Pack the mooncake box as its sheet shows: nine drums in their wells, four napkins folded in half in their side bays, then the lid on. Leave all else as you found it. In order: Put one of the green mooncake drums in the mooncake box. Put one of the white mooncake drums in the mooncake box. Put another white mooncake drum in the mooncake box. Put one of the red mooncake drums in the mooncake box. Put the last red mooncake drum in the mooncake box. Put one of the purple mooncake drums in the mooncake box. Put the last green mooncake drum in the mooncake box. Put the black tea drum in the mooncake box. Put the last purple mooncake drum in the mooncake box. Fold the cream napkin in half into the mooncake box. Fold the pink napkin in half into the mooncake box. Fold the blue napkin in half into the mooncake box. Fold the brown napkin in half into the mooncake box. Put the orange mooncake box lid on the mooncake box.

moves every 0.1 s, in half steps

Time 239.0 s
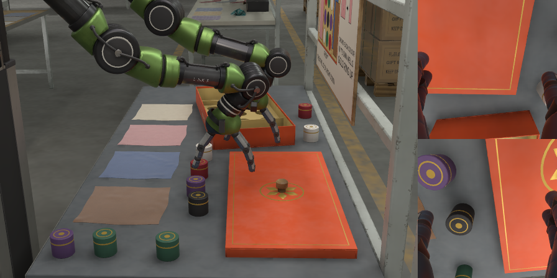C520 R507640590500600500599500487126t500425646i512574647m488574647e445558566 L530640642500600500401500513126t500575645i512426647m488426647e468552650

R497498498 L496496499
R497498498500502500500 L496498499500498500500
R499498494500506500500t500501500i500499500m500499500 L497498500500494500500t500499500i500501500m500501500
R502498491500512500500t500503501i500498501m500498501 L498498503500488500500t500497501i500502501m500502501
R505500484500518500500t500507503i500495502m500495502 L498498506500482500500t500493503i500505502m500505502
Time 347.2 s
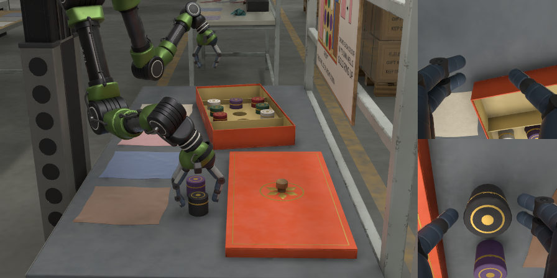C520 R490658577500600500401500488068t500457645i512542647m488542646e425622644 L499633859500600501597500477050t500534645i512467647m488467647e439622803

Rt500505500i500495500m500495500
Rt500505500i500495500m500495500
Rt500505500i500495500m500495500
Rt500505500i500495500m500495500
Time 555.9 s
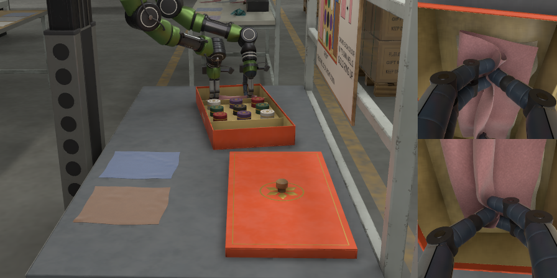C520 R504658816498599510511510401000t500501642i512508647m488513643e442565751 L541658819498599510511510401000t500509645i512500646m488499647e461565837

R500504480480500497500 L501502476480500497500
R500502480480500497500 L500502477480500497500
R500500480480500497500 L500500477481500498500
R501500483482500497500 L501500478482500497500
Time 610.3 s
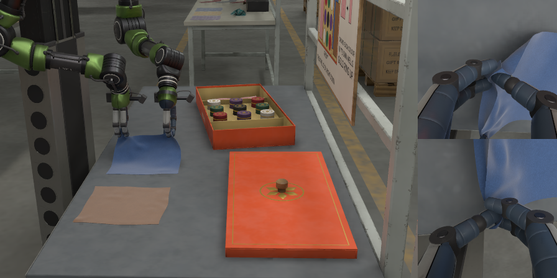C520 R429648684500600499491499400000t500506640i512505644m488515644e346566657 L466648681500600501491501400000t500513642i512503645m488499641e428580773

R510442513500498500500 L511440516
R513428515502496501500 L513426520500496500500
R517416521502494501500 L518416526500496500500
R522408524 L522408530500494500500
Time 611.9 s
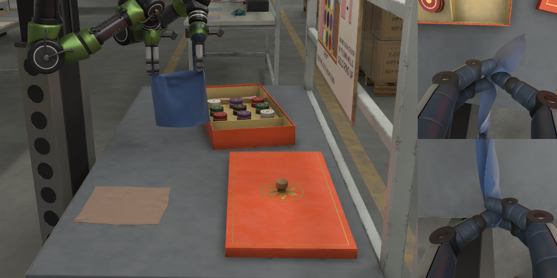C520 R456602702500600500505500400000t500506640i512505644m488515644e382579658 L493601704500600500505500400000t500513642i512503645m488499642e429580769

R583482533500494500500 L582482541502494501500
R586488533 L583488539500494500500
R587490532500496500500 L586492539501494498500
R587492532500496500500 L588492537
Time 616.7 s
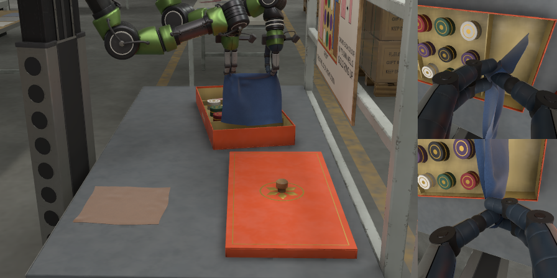C520 R516605710496595531511531406000t500506640i512505644m488515644e435571668 L553608717496595531510531405000t500513642i512503645m488499642e474568750

R500502470519500502500 L500510477519500502500
R502502471519500502500 L500510480519500502500
R501500473517500501500 L499508482517500501500
R500500480514500501500 L498506486514500501500
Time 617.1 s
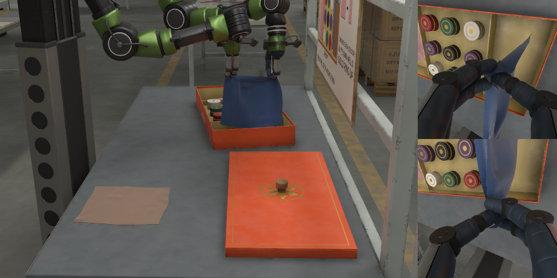C520 R516605705496591540510541409000t500506640i512505644m488515644e434571665 L553610714495591540510541409000t500513642i512503645m488499642e476566746

R499500484510500500500 L499504489
hold
L498500499503500500500
L497498500
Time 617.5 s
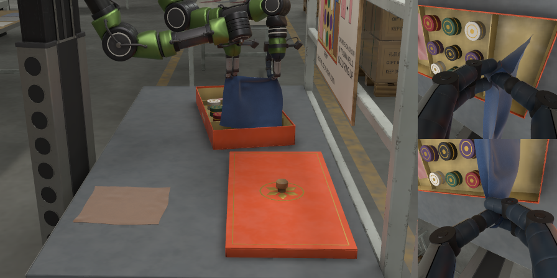C520 R517605704495590543510544411000t500506640i512505644m488515644e434571663 L553611713495590543510543410000t500513642i512503645m488499642e477565744

hold
hold
hold
hold
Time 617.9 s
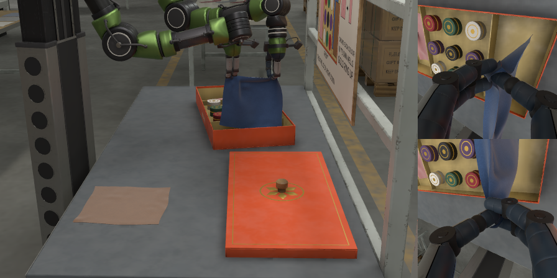C520 R517605704495590543510544411000t500506640i512505644m488515644e434571663 L553611713495590544510544411000t500513642i512503645m488499642e477564744

hold
hold
R498500499 L498500499
R498502496 L497502498
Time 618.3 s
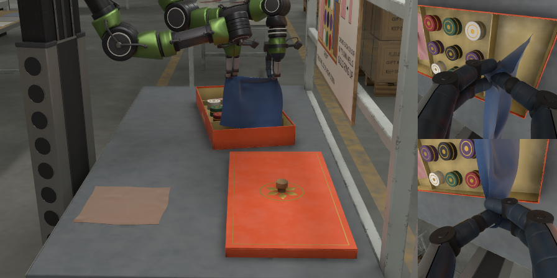C520 R517605704495590543510544411000t500506640i512505644m488515644e434571663 L553611713495590544510544411000t500513642i512503645m488499642e477564744

R499504492 L499506494
R498508486 L499508492
R500512480 L500512487
R500516474 L499514484
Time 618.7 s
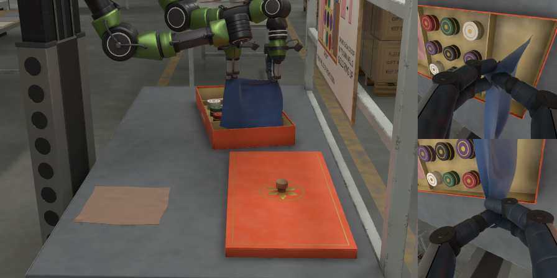C520 R517607702495590543510544411000t500506640i512505644m488515644e435571663 L553612712495590544510544411000t500513642i512503645m488499642e477564743

R501518473 L499518482
R499518472 L500518480
R500518474 L500520480
R500520474 L499520484
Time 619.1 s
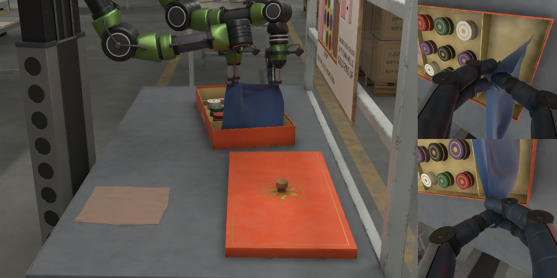C520 R517610697495590544510544411000t500506640i512505644m488515644e435571661 L554616708495590544510544411000t500513642i512503645m488499642e478563742

R500520477 L498520486
R501520483 L499518489
R499520489499500502500 L497518490
R498520493 L498518493
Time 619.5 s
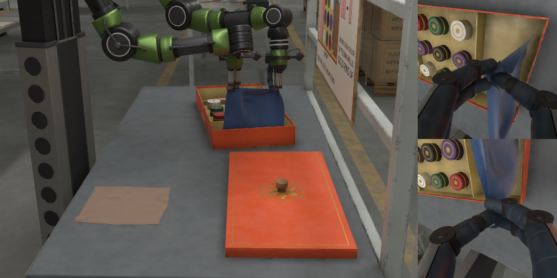C520 R518614694495590543510544411000t500506640i512505644m488515644e435571660 L554619707495590544510544411000t500513642i512503645m488499642e479563741

R498518499 L498518496
R498516503 L498518499
R495514509 L498518503
R495512514 L498518506
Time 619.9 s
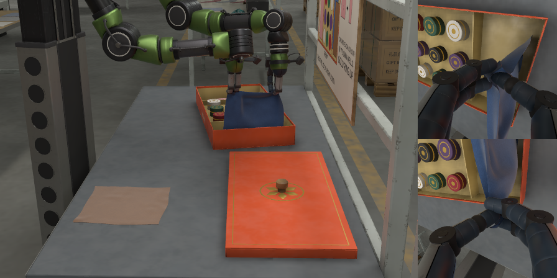C520 R517616695495590543510543410000t500506640i512505644m488515644e436571660 L554622706495590544510544411000t500513642i512503645m488499642e479562740

R495512516 L497518510
R495512519 L497518510
R496514522 L496518512
R496514522 L496518512
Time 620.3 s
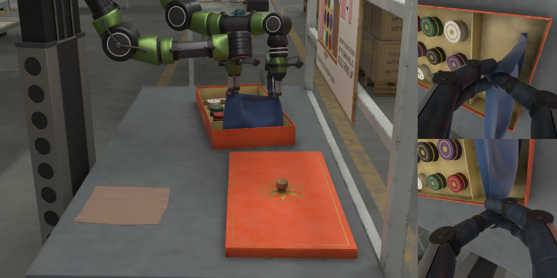C520 R517619698495590543510543410000t500506640i512505644m488515644e435571661 L554625708495590544510544411000t500513642i512503645m488499642e478563741

R496516522 L496518515
R496516522 L496518515
R494518524 L496518515
R494518524 L496518515
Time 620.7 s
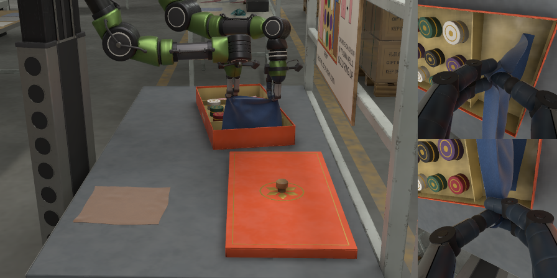C520 R517622702495590543510543410000t500506640i512505644m488515644e435571663 L553629710495590544510544411000t500513642i512503645m488499642e478564742

R494520524 L496518515
R494520524 L495518516
R495522526 L497518518
R495522526 L495520519
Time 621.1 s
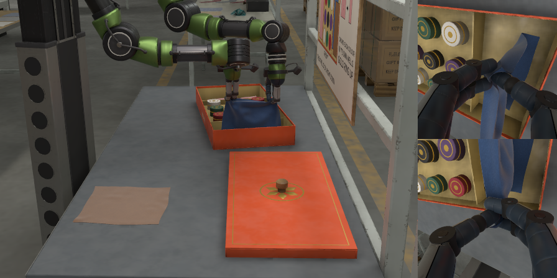C520 R516625706495590543510543410000t500506640i512505644m488515644e435571664 L553632713495590543510544411000t500513642i512503645m488499642e477564744

R495522526 L495520519
R495524526 L495520519
R495524526 L495520519
R495524526 L495520519
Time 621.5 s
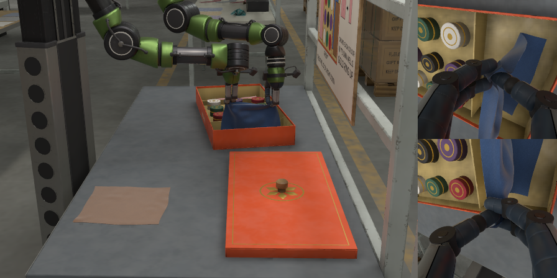C520 R516629710495590543510543410000t500506640i512505644m488515644e435571665 L553635716495590544510544411000t500513642i512503645m488499642e476565745

R495524526 L495520519
R495524526 L495518519
R495524526 L495518519
R493522525 L495518519
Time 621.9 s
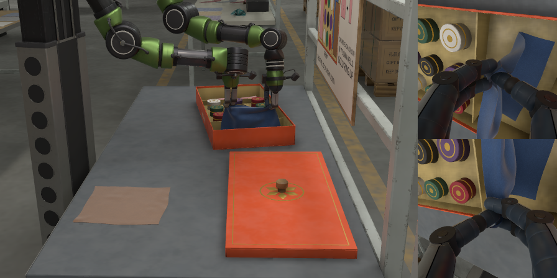C520 R515633714495590543510543410000t500506640i512505644m488515644e436571667 L552639719495590543510544411000t500513642i512503645m488499642e476566746

R494522524 L495518519
R494522524 L497518518
R496520522 L495516516
R497520520 L495516516
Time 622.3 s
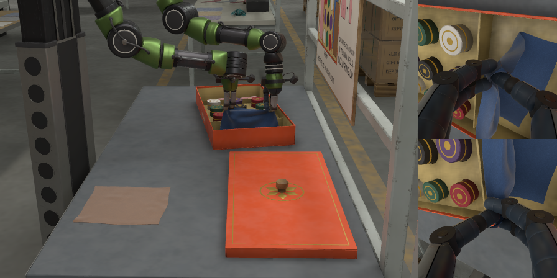C520 R515637718495590543510543410000t500506640i512505644m488515644e437570668 L552642722495590543510544411000t500513642i512503645m488499642e475567748

R495518519 L496514515
R495518519 L496514515
R495518519498500499500 L496512515498500499500
R495518519 L496512515
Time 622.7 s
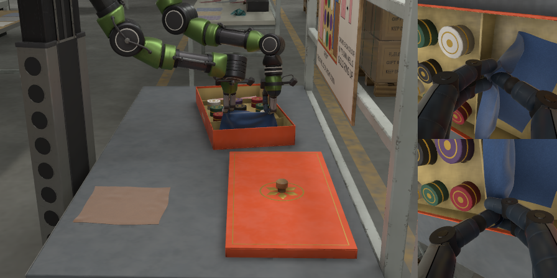C520 R515640721495590543510543410000t500506640i512505644m488515644e438569669 L552644724495590543510543410000t500513642i512503645m488499642e475567749

R494518518 L496512515497500500500
R494518518 L496512512
R495514516i500484493 L496512512
R497512513 L495510509
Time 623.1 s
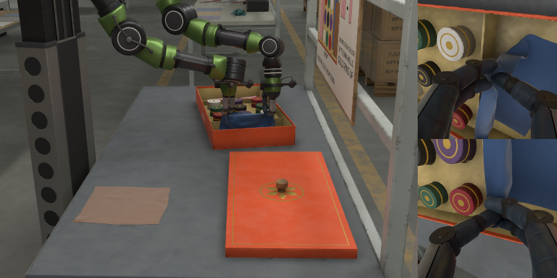C520 R514643724495590542510543410000t500506640i512505645m488515644e439569671 L552647726495591542510543410000t500513642i512503645m488499642e474568750

R497508510 L497506508
hold
R496502502m500490496 L498500503
R497500500
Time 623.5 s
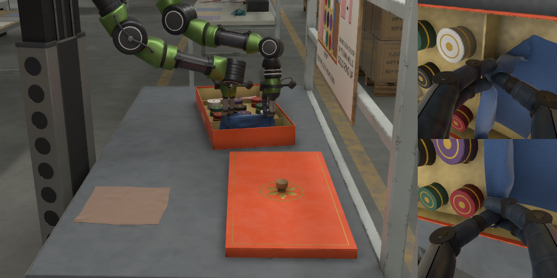C520 R514644725495590542510543410000t500506640i512505645m488514644e440568671 L552647727495591542510542410000t500513642i512503645m488499642e474568750

hold
Rt500514491
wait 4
L497498500500498500500
R497500500 L497498500500494500500
R498502499 L499500502500488500500
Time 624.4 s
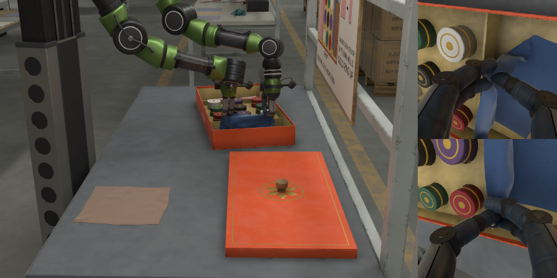C520 R514645725495590542510543410000t500506640i512505645m488514644e440568671 L551647727494591542511542410000t500513642i512503645m488499642e474568750

R498504499 L500500503500482500500
R500504500498502499500 L502500504498476499500
R500506500 L501500506500472497500
R498506499 L501500506500470497500
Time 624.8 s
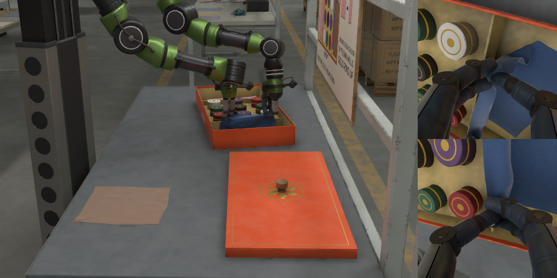C520 R515646725496591542510542410000t500506640i512505645m488514644e440568671 L552648728489591541523542412000t500513642i512503645m488499642e475567750

R498508499 L501500506500470500500
R498508499 L500502503500472500500m500506497
R500510497 L502504501500474500500
R499512494 L500508497501478498500
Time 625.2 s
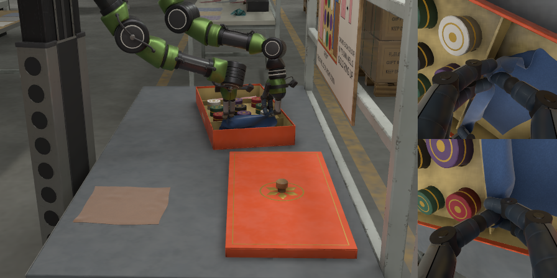C520 R515647725496591542510542410000t500506640i512505645m488514644e441568672 L552649729483591538537542417000t500512642i512502645m488499641e477566750

R499514492 L499512494501482498500
R500516490 L499514492500486500500
R499518489 L500514490500490500500
R499518489 L500514490498492499500
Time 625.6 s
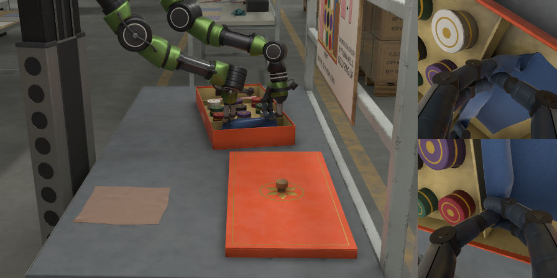C520 R515650723496591542510542410000t500506640i512505645m488514644e443566671 L552651727480591537543542420000t500512642i512502645m488500641e479565749

R499518489497500500500 L499514489498494499500
R499516489 L497514490497494498500t500483492
R497514488496500499500 L499514489
R497514488496500499500 L497514488495498496500
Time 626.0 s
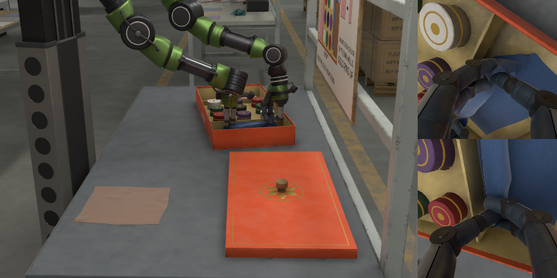C520 R515653722496591540510541409000t500506640i512505645m488514644e445565671 L553654726479591535546541421000t500512642i512502645m488499641e480564749

R497514488494500498500 L497512488495500496500
R499512489 L497512488495500496500
R499510489496500499500 L497510490
R497508490 L499508492497500498500
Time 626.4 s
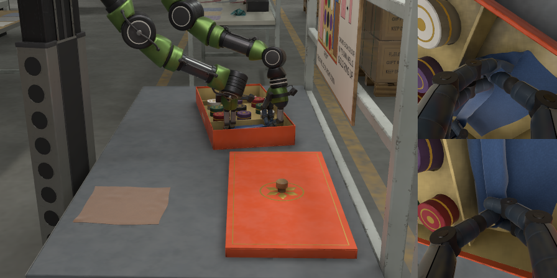C520 R515656720496592538510538408000t500506640i512505645m488514644e446564671 L553656724481592533547538420000t500512642i512502645m488499641e480564748

R498504493497500500500
R498502496
hold
hold
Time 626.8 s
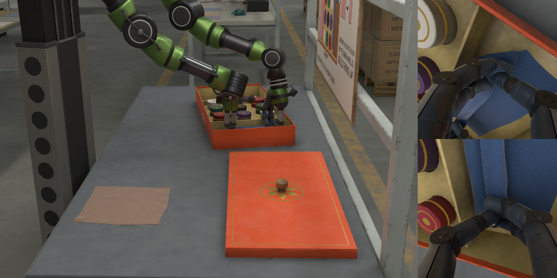C520 R515656719496593537510537408000t500506640i512505645m488514644e447564671 L553657723481593533547538420000t500512642i512502645m488499641e480564748

hold
R497498498498500499500 L497498498498500499500
R498500496496500499500 L498500496
R498502493494500498500 L499502494494502498500
R498502493493500500500 L499502492492504497500
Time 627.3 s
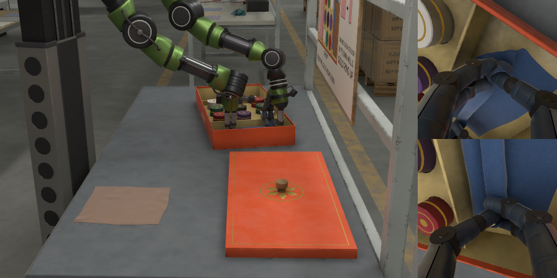C520 R516657718497594535510535407000t500506640i512505645m488514644e447564671 L553657723482593531546536419000t500512642i512502645m488499641e480564748

R497504490491500498500 L499504492491504495500
R499504489490500500500 L500504490491504495500
R499506489488500499500 L500504490489506494500
R500506487488500499500 L501504488489506494500
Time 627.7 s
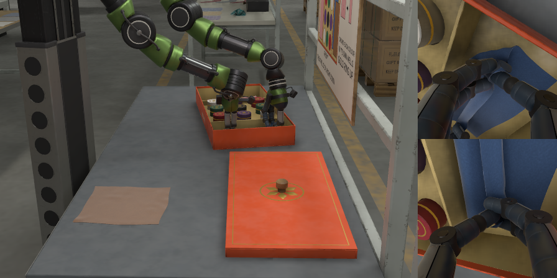C520 R516658717497595530510530405000t500506640i512505645m488514644e446564671 L553658721485595526545530416000t500512642i512502645m488499641e479565749

R499506489488500499500 L499506489489506494500
R499506489491500498500 L499504489491504495500
R497504490491498498500 L499504492494504495500
R498502493 L499500494495502496500
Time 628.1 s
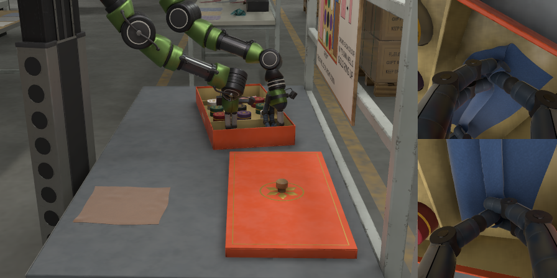C520 R516659715497597525511525404000t500506640i512505645m488514644e446565672 L554659719488597522543525413000t500512642i512502645m488499642e478566750

L498500496497502498500
hold
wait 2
R497498498 L498498499
R497500498 L498498496
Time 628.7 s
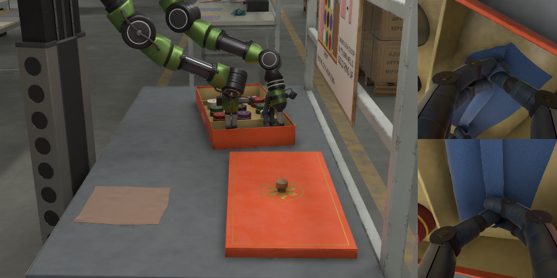C520 R516659715497597524511524404000t500506640i512505645m488514644e446564672 L554659719489597521543524413000t500512642i512502645m488499642e477566750

R496500495497502500500 L499498494498502499500
R498500493 L499498492497504498500
R498500493496502499500 L500500490497506498500
R498500493496500499500t500513491 L499500489497504498500t500485493i500515491m500505498
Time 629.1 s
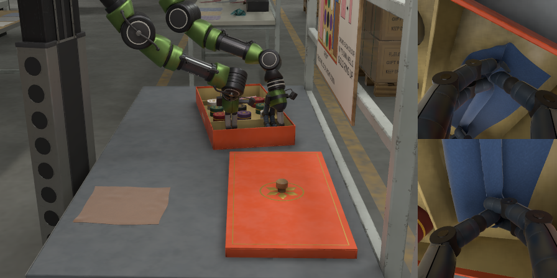C520 R516660714498597522510522403000t500506640i512505645m488514644e446565672 L554660718490597520541522412000t500512642i512502645m488499642e477566750

R496500495t500507496i500489495m500491498 L499500492497504498500t500488495i500513493m500502499
R496500495t500492502i500499499m500495501 L499498494t500489496i500512494m500501500
R497498498498500499500t500483505i500506501m500497502 L498498496t500492498i500506496m500499501
R497498498t500482505i500507502m500498502 Lt500497501i500495499m500494503
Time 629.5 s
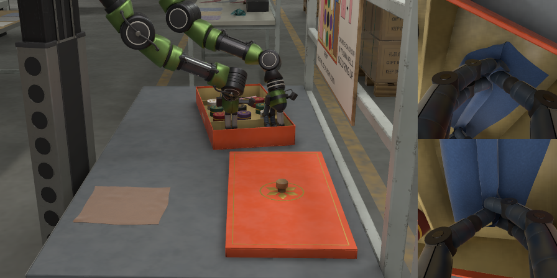C520 R516660713498598521510521403000t500497642i512506645m488512646e445565672 L554660717491598519540521411000t500511643i512501646m488497643e478566750

Rt500482505 Lt500501503i500487501m500490504
Rt500489502i500506501m500502501 Lt500505503i500484501m500488504
Rt500496500 Lt500507502i500485501m500491502
Lt500504501i500493501
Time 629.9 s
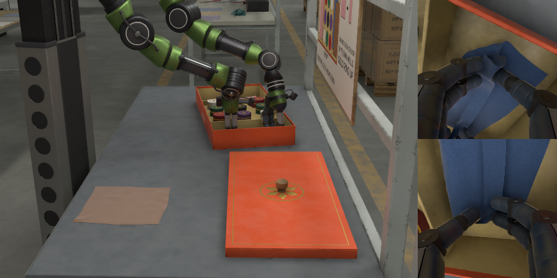C520 R516660713498598521510521403012t500484646i512513647m488513647e445565672 L554660716491598519540521411013t500516646i512485647m488486647e478566750

Rt500501500 Li500498500
Rt500499500i500503500m500503500 Lt500502500i500498500m500497500
L497496500
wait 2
Rt500497500i500503500m500503500 Lt500503500i500498500m500498500
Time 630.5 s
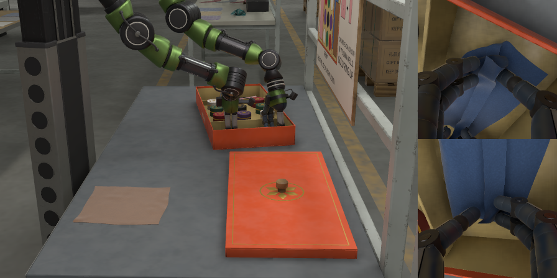C520 R516660713498598521510521403016t500483645i512516647m488516647e445565672 L554660717491598519540521411018t500518646i512483647m488483647e477566750

R498494499i500502500 L498496499500502500500m500498500
R497492500497500500500t500496500i500504500m500504500 L497492500498504499500t500504500i500497500m500496500
R497486500496500499500 L497486500496508499500m500497500
R496480502493500500500t500496500i500504500m500504500 L496480502492510497500t500503500i500496500m500497500
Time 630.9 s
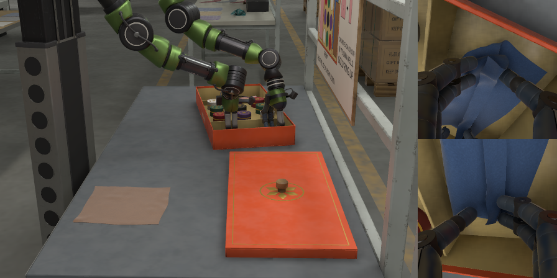C520 R516659713498598519510519402024t500479646i512520647m488520647e444566672 L554659717492598518538519410025t500522646i512480647m488479647e477566750

R494476501491500498500 L496476502492514497500m500498500
R496474502490500500500i500503500 L496474502491514495500m500498500
R494474501488500499500 L496472502490518497500t500501500
R496472502487500497500i500501500m500501500 L496474502488520496500
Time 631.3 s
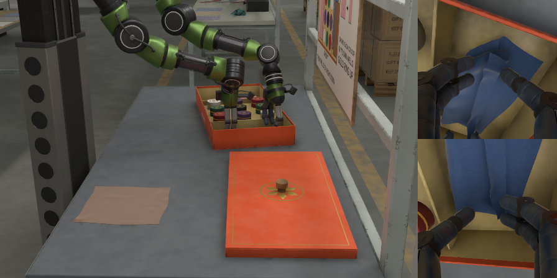C520 R516655713499599514511514401029t500476646i512523647m488522647e441568672 L554655717496599513530514406029t500524646i512477647m488477647e473569752

R495470504486500499500 L496472505485522496500
R495470504484500498500 L495470504485522496500
R498468503484500498500 L495470504485522496500
R496470502486500499500 L495470504485522496500
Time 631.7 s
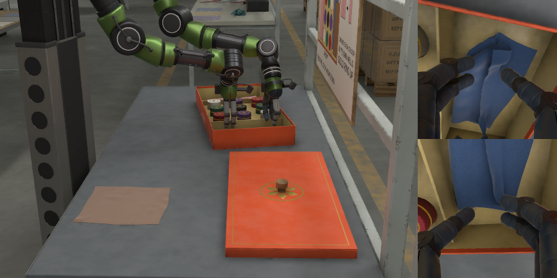C520 R516650714500600505511505401029t500476646i512523647m488523647e437569673 L554650717499600505519505402030t500524646i512477647m488477647e471570755

R496476502488500499500 L496476502487518497500
R496484502491500498500 L496482502490514500500
R497490500
hold
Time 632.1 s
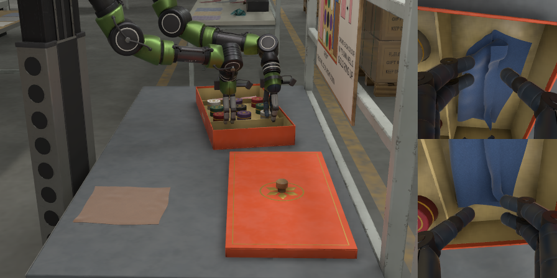C520 R515648714500600500511500401029t500476646i512523647m488523647e436570674 L554648718500600500511500401030t500524646i512477647m488477647e470571757

L497496500500502500500
hold
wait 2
R497500500502500501500i500499500m500499500 L497500500503500500500t500499500i500501500m500501500
R496502502504500501500t500503500i500497500m500497500 L497502500506500499500
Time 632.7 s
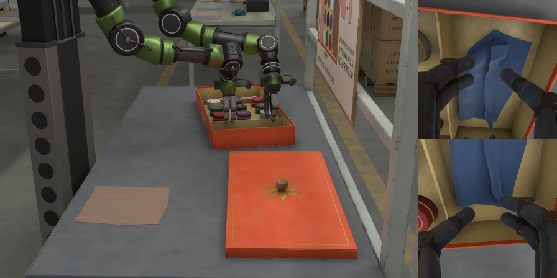C520 R515648714500600500511500401029t500476646i512523647m488523647e436570674 L553648718500600500511500401030t500524646i512477647m488477647e470571757

R496506505512500501500t500505499i500496499m500496499 L495506504510500500500t500495499i500504499m500504499
R495510506516500502500t500503500i500497500m500496500 L494508505514500501500t500496500i500504500m500504500
R495512506519500502500t500504499i500496499m500496499 L491510508519500502500t500495498i500504499m500504499
R495512509520500503500t500510497i500492498m500491498 L491512508520500503500t500489496i500509497m500509497
